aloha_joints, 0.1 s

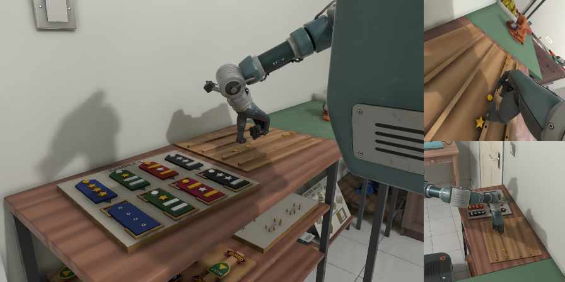R joints 100 42 -125 90 -108 89 -41, 560 -308 877, 0 0 -100, 1 -100 0, 20, tips 17 23 106, 17 72 107, 6 43 74, -10 40 66, -21 39 59. Torso joints 689. Base. Camera -37 399 1175, 70 -65 -30, -68 -73 -1
[1.740, 0.738, -2.177, 1.569, -1.888, 1.556, -0.708, 0.20, 0.017, 0.023, 0.106, 0.017, 0.072, 0.107, 0.006, 0.043, 0.074, -0.010, 0.040, 0.066, -0.021, 0.039, 0.059, 0.689, 0.000, 0.000, 0.000]

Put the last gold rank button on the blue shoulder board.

[1.732, 0.737, -2.178, 1.564, -1.892, 1.550, -0.706, 0.21, 0.017, 0.023, 0.106, 0.017, 0.072, 0.107, 0.006, 0.043, 0.074, -0.010, 0.040, 0.065, -0.021, 0.039, 0.059, 0.689, 0.000, 0.000, 0.000]
